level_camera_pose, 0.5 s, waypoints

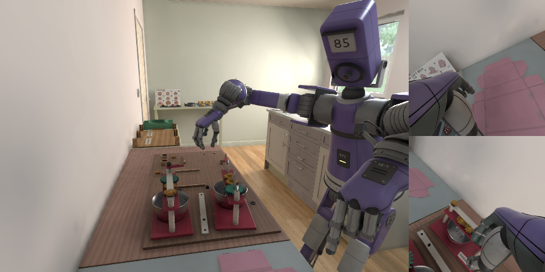R 12 268 815, 0 100 -1, -91 0 -41, 29, tips 15 25 124, 24 69 126, 7 69 125, -10 40 66. L 253 268 320, 0 100 0, 87 0 49, 71, tips 15 12 123, 15 -105 124, 6 -43 76, -10 -40 66. Base. Camera 542, 0 28 96, 100 0 0
R503567454500600499409500459029t500500500i500500500m500500500r500500500 L563567330500600500587500549071t500500500i500500500m500500500r500500500 B500500500

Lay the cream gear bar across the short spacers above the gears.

Rr500500499 Lm500499499 B505519477
